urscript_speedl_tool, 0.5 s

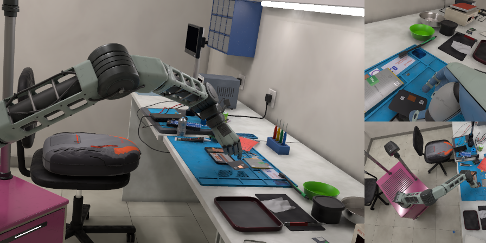R 236 467 1470, 34 86 37, 54 14 -83, 22, tips 12 15 105, 13 63 105, 5 36 62, -8 34 56, -18 33 50. Camera 521, 3 25 97, 99 -13 0

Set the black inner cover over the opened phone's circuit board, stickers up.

speedl(in_tool([-0.006, 0.022, -0.005, 0.05, 0.00, -0.03]), a=5)
rq_move(186)
set_thumb([0.000, 0.000, 0.000])
set_index([0.000, 0.000, 0.000])
set_middle([0.000, 0.000, 0.000])
set_ring([0.000, 0.000, 0.000])
set_little([0.000, 0.000, 0.000])
